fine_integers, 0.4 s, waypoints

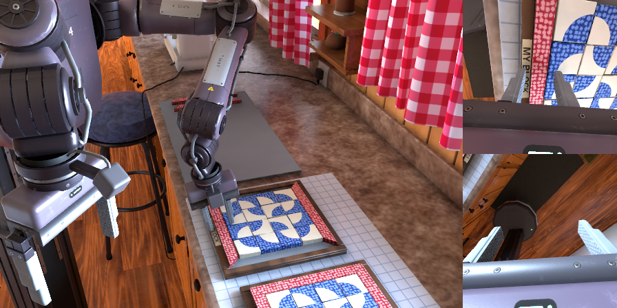R 468 -337 360, 0 0 -100, 0 -100 0, 110. L 410 124 46, 13 12 -98, 73 66 17, 40. Base. Camera 826 -625 762, -39 76 -53, 90 44 -2
46848,-33731,36017,-31397,-4,36,11000,40982,12396,4613,12445,28004,2488,4039,0,0,0

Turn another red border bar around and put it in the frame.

46831,-33722,36023,-31394,-3,35,11000,37675,17840,8532,10475,28968,2404,4039,-11,9,-2
